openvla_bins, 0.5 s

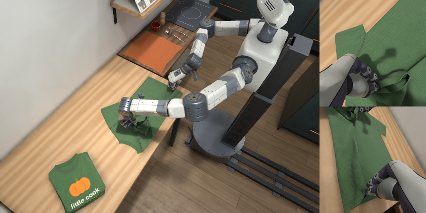R 89 -115 1369, -3 55 83, -97 19 -17, 0, tips 17 40 126, 22 53 126, 9 52 128, -13 47 122, -27 49 110. L -141 93 1220, 37 68 63, 66 30 -69, 0, tips 13 -39 125, 22 -49 125, 4 -50 126, -12 -47 122, -28 -49 109. Base. Camera 1917, 7 -56 -83

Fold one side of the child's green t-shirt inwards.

145 123 114 128 128 128 0 128 128 128 128 128 128 128 128 128 128 128 128 128 128 128 151 113 94 128 128 128 0 128 128 128 128 128 128 128 128 128 128 128 128 128 128 128 128 128 128
